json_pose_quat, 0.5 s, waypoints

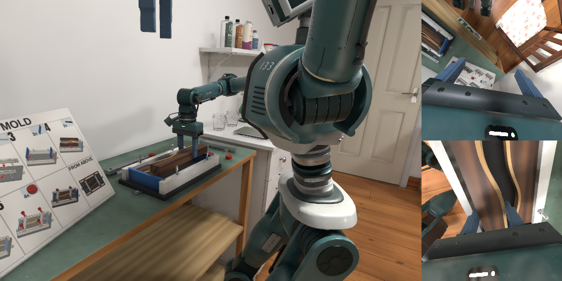R 339 -249 923, -2 -1 -100, 87 -50 -1, 53. L 332 251 1309, 0 0 -100, 0 100 0, 110. Base. Camera 223 721 1262, 3 -96 -28, -100 -4 4
{"right": {"position": [0.339, -0.249, 0.923], "rotation": [0.000, 0.865, 0.502, -0.013], "gripper": 0.053}, "left": {"position": [0.332, 0.251, 1.309], "rotation": [0.000, 0.000, 1.000, 0.000], "gripper": 0.110}, "base": [0.000, 0.000, 0.000]}

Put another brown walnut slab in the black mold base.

{"right": {"position": [0.341, -0.244, 0.917], "rotation": [0.003, 0.865, 0.502, -0.015], "gripper": 0.043}, "left": {"position": [0.332, 0.252, 1.308]}}
